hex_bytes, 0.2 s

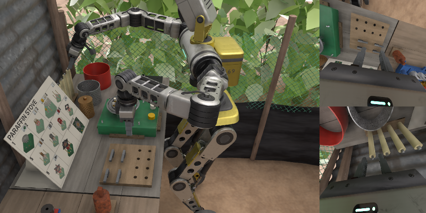R -457 750 1351, -42 91 3, -7 0 -100, 34. L -107 721 817, 0 100 1, -4 1 -100, 40. Base. Camera 947, 0 60 80, 100 0 0

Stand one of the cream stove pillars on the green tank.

8117EB8BF800800800B0B800800800800800800A2E800800800
